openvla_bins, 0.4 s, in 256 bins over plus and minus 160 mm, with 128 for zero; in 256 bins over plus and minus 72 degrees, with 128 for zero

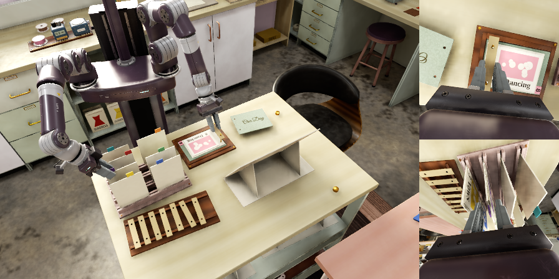R -351 112 1062, 47 46 75, -47 -59 65, 28. L 25 -53 1338, 27 88 39, -87 39 -29, 19. Base. Camera 1011, -6 -68 -73

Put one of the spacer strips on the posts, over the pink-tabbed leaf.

129 133 133 128 128 128 77 129 133 134 128 128 128 0 128 128 128
